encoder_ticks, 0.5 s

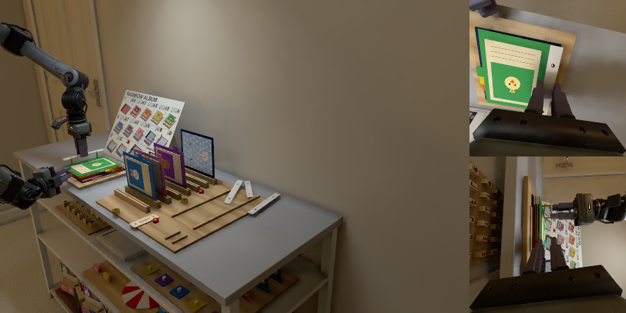R joints -26 2 -22 68 -11 43 65, 289 -13 53, 87 49 -3, -5 15 99, 15. L joints 60 22 -104 82 -60 -23 147, 404 100 70, -1 -2 -100, 1 100 -2, 19. Torso joints 635. Base. Camera -179 -1315 555, 67 66 -34, 70 -72 -1
1755,2069,1795,2819,1921,2541,2791,15,2735,2295,865,2978,1366,1790,3716,19,635,0,0,2048

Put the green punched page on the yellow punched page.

1755,2069,1795,2819,1921,2541,2791,15,2732,2293,864,2976,1368,1782,3721,14,635,0,0,2048
